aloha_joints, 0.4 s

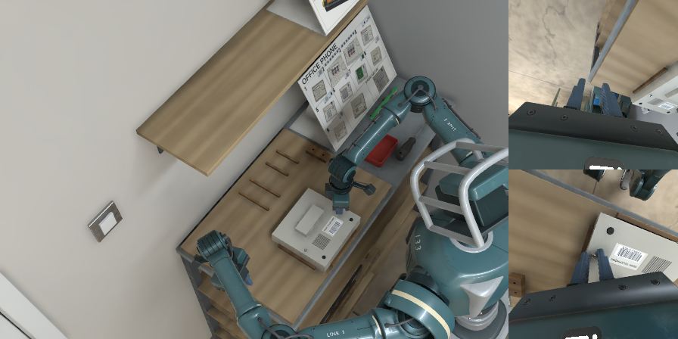R joints 105 24 -110 108 100 -73 47, 404 -62 70, 0 0 -100, -53 85 0, 17. L joints 103 52 -101 78 -70 107 37, 462 336 148, -33 -6 -94, 16 -99 1, 30. Torso joints 367. Base. Camera -26 770 1639, 38 -42 -82, -81 -59 -8
[1.798, 0.905, -1.759, 1.367, -1.223, 1.869, 0.645, 0.27, 1.838, 0.426, -1.923, 1.877, 1.742, -1.279, 0.818, 0.15, 0.367, 0.000, 0.000, 0.000]

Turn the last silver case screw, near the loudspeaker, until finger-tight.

[1.797, 0.905, -1.759, 1.367, -1.223, 1.868, 0.645, 0.27, 1.795, 0.439, -1.878, 1.887, 1.693, -1.317, -0.087, 0.15, 0.368, 0.000, 0.000, 0.000]
